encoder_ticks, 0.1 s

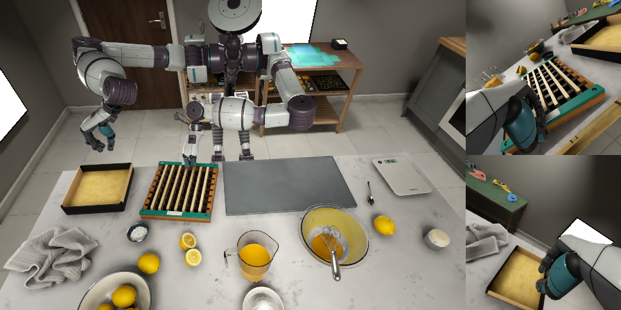R joints 158 66 -121 104 76 -115 123, 648 -537 260, 1 0 -100, -11 -99 0, 15, tips 22 40 153, 30 75 154, 6 76 155. L joints 114 7 -95 115 47 -91 99, 558 -239 37, 1 -2 -100, -98 17 -1, 0, tips 24 -50 131, 29 -64 132, 9 -56 79. Torso joints 425. Base. Camera 1414 -140 913, -71 8 -70, 10 99 0
3850,2803,668,3233,2907,744,3447,15,22,40,153,30,75,154,6,76,155,3349,2128,962,3356,2580,1009,3178,0,24,-50,131,29,-64,132,9,-56,79,425,0,0,2048

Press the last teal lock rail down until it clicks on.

3850,2802,668,3232,2908,744,3446,15,22,40,153,30,75,154,6,75,155,3347,2128,959,3355,2585,1005,3171,0,27,-68,122,31,-48,124,9,-56,79,424,0,0,2048
